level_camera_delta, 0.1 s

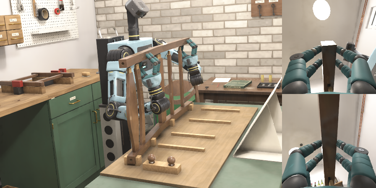R 0 194 1583, -25 -97 8, -92 26 31, 26, tips 18 -21 129, 19 21 130, -19 21 130, -19 -22 130. L 241 194 2125, -23 -97 11, -87 26 42, 26, tips 19 20 130, 19 -22 131, -19 -22 131, -19 20 130. Base. Camera 599, -2 22 98, 100 7 0

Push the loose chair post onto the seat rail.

R500505500502501503486t500527487i499460476m499460475r499543472 L499506500501500502485t500471486i500546469m500546469r500458472 B500500500
